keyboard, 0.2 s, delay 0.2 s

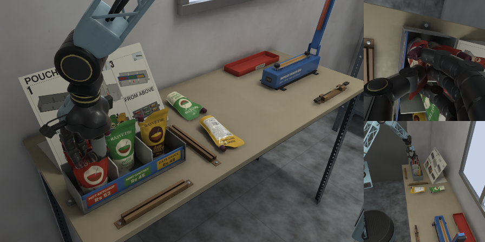R -228 482 570, -18 97 17, -71 -24 66, 0, tips 0 -9 175, 30 0 175, 0 14 181, -30 -1 175. Base. Camera 642, 0 56 83, 100 0 0

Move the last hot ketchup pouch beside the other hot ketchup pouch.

> z20 thumb 0 -3 1 index 0 5 0 middle 0 1 0 ring 0 2 0
